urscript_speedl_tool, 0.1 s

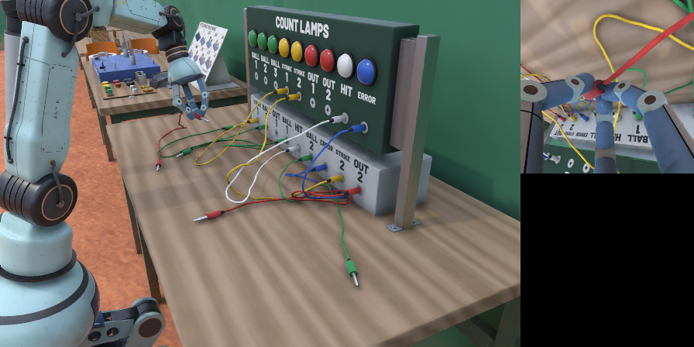R -180 341 1096, 29 91 -31, 63 6 78, 5, tips 0 -22 145, 1 1 144, -8 1 146. Base. Camera 473, -1 43 90, 100 3 0

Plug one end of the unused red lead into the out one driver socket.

speedl(in_tool([-0.092, 0.065, -0.023, -0.60, -0.07, -1.30]), a=5)
rq_move(182)
set_thumb([0.000, -0.049, 0.039])
set_index([0.038, 0.020, 0.089])
set_middle([-0.031, 0.029, 0.090])
set_base([0.000, 0.000, 0.00])
